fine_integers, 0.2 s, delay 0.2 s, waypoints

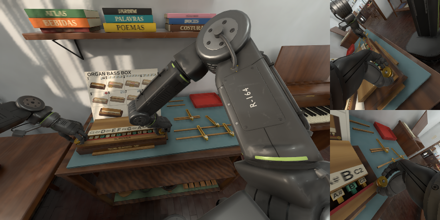R 451 -160 96, 0 0 -100, 15 -99 0, 33, tips 13 17 104, 20 62 105, 5 63 105, -8 34 55, -18 33 50. L 553 205 96, 0 0 -100, 43 90 0, 33, tips 13 -16 104, 20 -62 105, 5 -62 105, -8 -34 55, -18 -33 50. Base. Head -24 40. Camera 132 -33 520, 70 -31 -64, -41 -91 0
45063,-16022,9571,31308,2299,-71,3299,1307,1681,10416,1962,6224,10501,527,6255,10472,-819,3402,5536,-1789,3278,4976,55319,20501,9647,6930,30609,21,3326,1309,-1620,10397,2032,-6203,10507,517,-6210,10520,-814,-3373,5487,-1810,-3283,5012,0,0,0,-4185,6973

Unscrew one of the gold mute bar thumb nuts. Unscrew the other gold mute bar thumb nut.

45128,-15986,9525,31309,2363,-89,1031,1307,2431,10416,1968,5826,10465,528,5847,10435,-820,3404,5444,-1752,3286,4885,55361,20471,9596,6837,30672,-46,2260,1309,-2420,10397,1939,-5773,10468,518,-5735,10385,-815,-3377,5530,-1771,-3283,4960,-36,-40,-2,-4010,6927
